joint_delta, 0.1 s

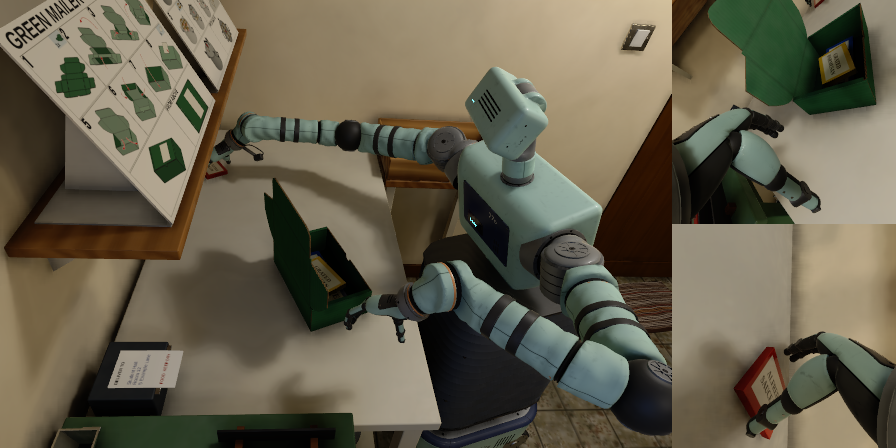R joints 66 65 -28 44 75 -53 -26, 709 -606 30, 16 -53 -83, 95 30 0, 81, tips 13 -11 103, 18 89 104, 4 90 105. L joints 98 91 -69 131 102 -64 51, 487 184 132, 0 0 -100, -80 60 0, 81, tips 12 10 103, 17 -89 104, 3 -90 105. Torso joints 119. Base. Camera 776 648 824, -29 -72 -64, -95 31 8

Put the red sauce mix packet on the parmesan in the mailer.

R486493504494500527481500t500501500i500501500m500500500 Lt500499500i500499500m500500500 B500500500
